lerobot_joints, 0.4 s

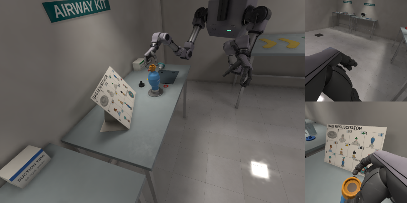R joints 37 -5 97 5 -88 47, 663 -186 238, 24 57 -78, 87 -48 -9, 38, tips 15 10 125, 24 81 126, 5 44 68, -11 41 61, -27 38 55. L joints 15 0 127 -25 -93 76, 518 341 243, 64 -19 -74, -28 -96 0, 96, tips 15 12 123, 26 -105 124, 5 -106 125, -16 -106 122, -40 -102 103. Torso joints 399. Base. Camera 1248 622 654, -45 -66 -60, -77 63 -12
{"right_j1.pos": 36.9, "right_j2.pos": -4.6, "right_j3.pos": 97.2, "right_j4.pos": 5.2, "right_j5.pos": -87.8, "right_j6.pos": 46.9, "right_grip.pos": 39, "right_thumb_x.pos": 14.8, "right_thumb_y.pos": 9.7, "right_thumb_z.pos": 124.5, "right_index_x.pos": 23.6, "right_index_y.pos": 80.9, "right_index_z.pos": 125.9, "right_middle_x.pos": 5.0, "right_middle_y.pos": 44.0, "right_middle_z.pos": 67.7, "right_ring_x.pos": -11.5, "right_ring_y.pos": 40.6, "right_ring_z.pos": 60.6, "right_little_x.pos": -27.3, "right_little_y.pos": 38.2, "right_little_z.pos": 55.1, "left_j1.pos": 15.2, "left_j2.pos": 0.1, "left_j3.pos": 126.6, "left_j4.pos": -25.4, "left_j5.pos": -92.6, "left_j6.pos": 75.6, "left_grip.pos": 100, "left_thumb_x.pos": 15.0, "left_thumb_y.pos": 12.0, "left_thumb_z.pos": 123.1, "left_index_x.pos": 25.9, "left_index_y.pos": -105.4, "left_index_z.pos": 124.4, "left_middle_x.pos": 5.0, "left_middle_y.pos": -106.2, "left_middle_z.pos": 125.3, "left_ring_x.pos": -16.1, "left_ring_y.pos": -106.3, "left_ring_z.pos": 121.7, "left_little_x.pos": -39.7, "left_little_y.pos": -102.0, "left_little_z.pos": 103.2, "t1.pos": 399.4, "forward.pos": 0.0, "left.pos": 0.0, "turn_left.pos": 0.0}

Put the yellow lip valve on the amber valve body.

{"right_j1.pos": 37.9, "right_j2.pos": -4.0, "right_j3.pos": 97.9, "right_j4.pos": 5.7, "right_j5.pos": -89.4, "right_j6.pos": 47.2, "right_grip.pos": 44, "right_thumb_x.pos": 14.7, "right_thumb_y.pos": 7.1, "right_thumb_z.pos": 124.5, "right_index_x.pos": 23.9, "right_index_y.pos": 84.6, "right_index_z.pos": 125.8, "right_middle_x.pos": 5.0, "right_middle_y.pos": 44.0, "right_middle_z.pos": 73.7, "right_ring_x.pos": -11.5, "right_ring_y.pos": 40.6, "right_ring_z.pos": 65.6, "right_little_x.pos": -27.3, "right_little_y.pos": 37.2, "right_little_z.pos": 59.1, "left_j1.pos": 15.3, "left_j2.pos": 0.0, "left_j3.pos": 126.5, "left_j4.pos": -25.5, "left_j5.pos": -92.6, "left_j6.pos": 75.6, "left_grip.pos": 100, "left_thumb_x.pos": 15.0, "left_thumb_y.pos": 11.9, "left_thumb_z.pos": 123.1, "left_index_x.pos": 25.9, "left_index_y.pos": -105.4, "left_index_z.pos": 124.4, "left_middle_x.pos": 5.0, "left_middle_y.pos": -106.2, "left_middle_z.pos": 125.3, "left_ring_x.pos": -16.1, "left_ring_y.pos": -106.3, "left_ring_z.pos": 121.7, "left_little_x.pos": -39.7, "left_little_y.pos": -102.0, "left_little_z.pos": 103.2, "t1.pos": 399.4, "forward.pos": 0.0, "left.pos": 0.0, "turn_left.pos": 0.0}
